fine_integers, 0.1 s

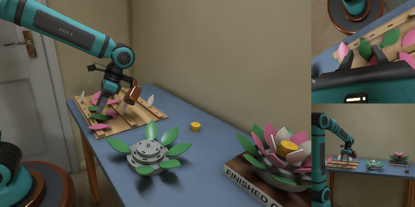R 442 -122 71, -42 16 -89, 35 94 0, 59. Camera 204 -792 406, 56 71 -42, 79 -61 2
44233,-12181,7107,-4752,-26345,-1097,5878

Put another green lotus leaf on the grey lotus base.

44226,-12167,6411,-4593,-26311,-1225,5878
